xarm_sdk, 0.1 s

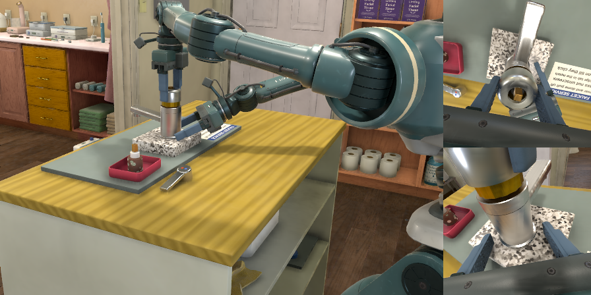R 601 266 57, 40 80 -43, 89 -45 0, 81. L 608 284 159, 0 -1 -100, 45 -89 1, 56. Base. Camera -461 952 442, 74 -59 -32, -61 -79 3
right.set_servo_cartesian([600.5, 266.4, 56.6, 179.9, -64.2, 63.4])
right.set_gripper_position(626)
left.set_servo_cartesian([607.8, 284.2, 159.5, 179.6, 0.2, 27.0])
left.set_gripper_position(434)
base.move(0.0, 0.0, 0.0)

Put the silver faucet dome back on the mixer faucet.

right.set_servo_cartesian([598.5, 266.5, 44.9, 179.5, -62.7, 64.2])
left.set_servo_cartesian([609.5, 284.9, 158.0, 179.6, 0.3, 26.9])
left.set_gripper_position(361)
base.move(-0.1, 0.1, 0.0)
